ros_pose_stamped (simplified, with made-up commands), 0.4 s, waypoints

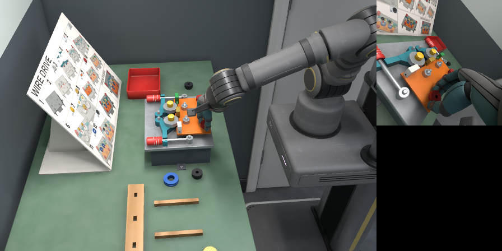R 400 72 925, 0 0 -100, 15 -99 0, 18, tips 13 23 104, 20 54 105, 5 54 105. Base. Camera 507 832 1583, -6 -75 -66, -100 8 0
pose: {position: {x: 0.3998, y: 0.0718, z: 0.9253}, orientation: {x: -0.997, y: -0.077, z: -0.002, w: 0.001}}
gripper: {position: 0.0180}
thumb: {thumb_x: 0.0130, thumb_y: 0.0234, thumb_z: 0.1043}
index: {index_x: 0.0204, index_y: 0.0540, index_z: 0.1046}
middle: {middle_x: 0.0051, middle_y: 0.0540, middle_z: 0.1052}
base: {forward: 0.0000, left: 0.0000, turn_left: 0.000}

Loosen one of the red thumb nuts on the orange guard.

pose: {position: {x: 0.3996, y: 0.0725, z: 0.9253}, orientation: {x: -0.810, y: -0.587, z: 0.001, w: 0.001}}
gripper: {position: 0.0030}
thumb: {thumb_x: 0.0149, thumb_y: 0.0436, thumb_z: 0.0970}
index: {index_x: 0.0189, index_y: 0.0457, index_z: 0.1018}
middle: {middle_x: 0.0049, middle_y: 0.0438, middle_z: 0.1009}
